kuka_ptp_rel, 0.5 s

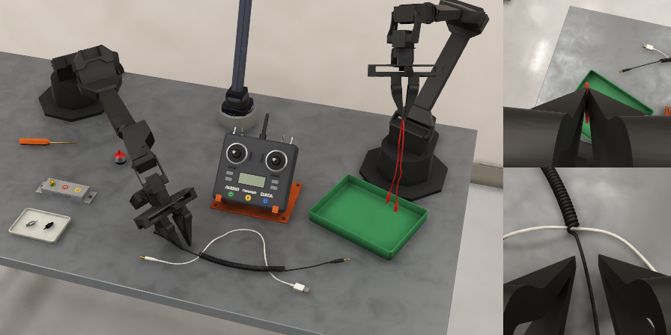R joints 49 58 42 12 47 156, 494 71 20, 25 51 -82, 92 -40 3, 18. L joints 18 -50 118 -20 84 -150, 249 480 308, 52 18 -83, 27 -96 -4, 1. Camera 1545 668 1233, -71 -29 -64, -36 93 -2

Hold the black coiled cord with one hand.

R: PTP_REL {A1 0.32, A2 1.13, A3 -0.35, A4 0.58, A5 -1.04, A6 -0.41}
R: GRIP(0.0)
L: GRIP(0.0)
